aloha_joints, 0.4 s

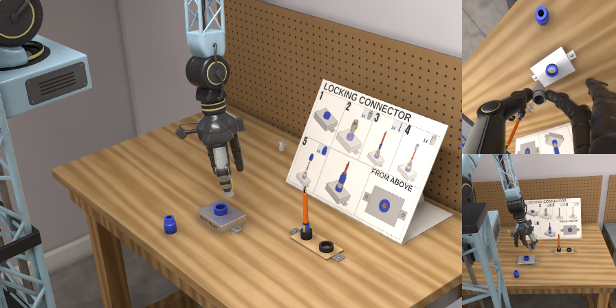R joints 8 58 -13 130 -8 -8 -54, 454 -201 132, -4 -17 -98, 67 73 -15, 20, tips 0 -23 175, 30 96 176, 0 21 177, -30 96 176. Torso joints 852. Camera -577 -1513 1071, 55 69 -46, 75 -65 -8
[0.132, 1.019, -0.233, 2.263, -0.147, -0.137, -0.949, 0.13, 0.000, -0.023, 0.175, 0.030, 0.096, 0.176, 0.000, 0.021, 0.177, -0.030, 0.096, 0.176, 0.852]

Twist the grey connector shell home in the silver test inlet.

[-0.014, 1.111, -0.262, 2.284, -0.120, -0.267, -1.057, 0.04, 0.000, -0.002, 0.167, 0.030, 0.097, 0.176, 0.000, -0.009, 0.163, -0.030, 0.097, 0.176, 0.851]
